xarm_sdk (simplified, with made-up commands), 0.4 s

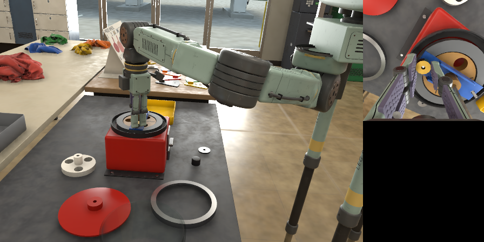R 712 -21 176, 0 0 -100, 54 -84 0, 23. Base. Camera 568 794 554, 1 -91 -42, -100 -4 6
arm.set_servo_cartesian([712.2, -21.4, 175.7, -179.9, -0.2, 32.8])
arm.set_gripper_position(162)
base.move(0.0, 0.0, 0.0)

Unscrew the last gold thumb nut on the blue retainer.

arm.set_servo_cartesian([711.4, -21.8, 176.2, -179.9, -0.2, 49.2])
arm.set_gripper_position(234)
base.move(-0.1, 0.0, 0.0)
